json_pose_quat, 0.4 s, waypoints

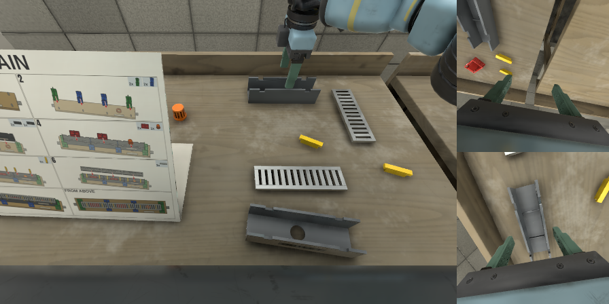R 686 -157 82, 0 0 -100, -100 1 0, 79. L 525 751 150, 42 0 -91, 0 100 0, 82. Base. Head 0 56. Camera 205 0 416, 56 0 -83, 0 -100 0
{"right": {"position": [0.686, -0.157, 0.082], "rotation": [0.002, -0.705, 0.709, 0.001], "gripper": 0.079}, "left": {"position": [0.525, 0.751, 0.150], "rotation": [0.213, 0.000, 0.977, 0.002], "gripper": 0.082}, "base": [0.000, 0.000, 0.000], "head": [0.000, 0.978]}

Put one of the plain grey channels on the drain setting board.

{"left": {"position": [0.526, 0.751, 0.150]}, "base": [0.000, 0.048, 0.000], "head": [-0.003, 0.978]}
